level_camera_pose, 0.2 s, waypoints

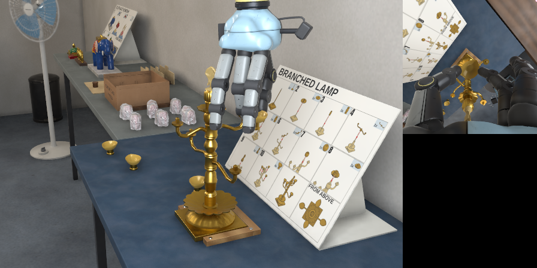R 99 255 842, 6 100 -6, -48 -3 -87, 36, tips 0 -31 175, 30 95 176, 0 28 178, -30 95 176. Base. Camera 522, 0 34 94, 100 -1 0
R525564460506600494452497413036t500500500i500500500m500500500r500500500 B500500500

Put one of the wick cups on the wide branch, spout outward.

R519569451506600493440498420021t500511496m500482494r500501500
